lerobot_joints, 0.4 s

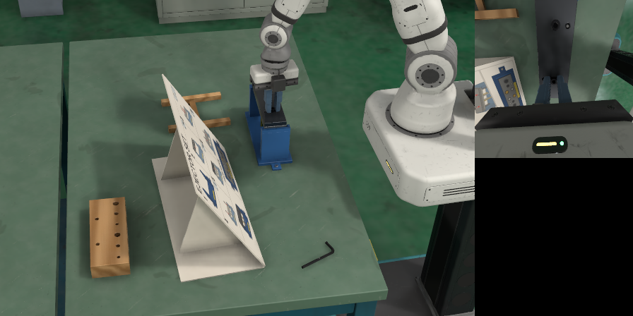R joints 24 22 135 0 23 -118, 391 -146 980, 0 0 -100, -100 -7 0, 12. Torso joints 601. Base. Camera 807 1393 2195, -16 -74 -66, -98 20 1
{"j1.pos": 23.9, "j2.pos": 21.8, "j3.pos": 135.3, "j4.pos": 0.4, "j5.pos": 23.2, "j6.pos": -118.1, "grip.pos": 11, "t1.pos": 601.3, "forward.pos": 0.0, "left.pos": 0.0, "turn_left.pos": 0.0}

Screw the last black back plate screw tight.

{"j1.pos": 23.9, "j2.pos": 21.7, "j3.pos": 135.2, "j4.pos": 0.0, "j5.pos": 23.4, "j6.pos": -65.6, "grip.pos": 0, "t1.pos": 601.5, "forward.pos": -0.1, "left.pos": 0.0, "turn_left.pos": 0.0}
